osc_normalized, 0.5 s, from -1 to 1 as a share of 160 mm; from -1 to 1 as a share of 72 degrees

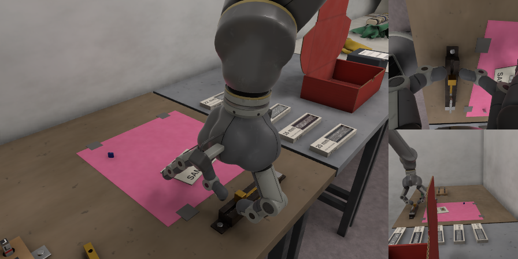R 481 238 30, 6 -1 -100, 99 -15 6, 21, tips 0 -24 158, 30 119 162, 0 21 159, -30 120 161. Base. Camera 315 577 379, 50 -71 -49, -82 -58 0

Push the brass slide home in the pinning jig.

[-0.012, -0.077, 0.339, 0.001, 0.012, 0.000, 0.41, 0.000, -0.018, 0.005, 0.000, 0.008, -0.008, 0.000, 0.010, 0.001, 0.000, 0.008, -0.001, 0.000, 0.000, 0.000]
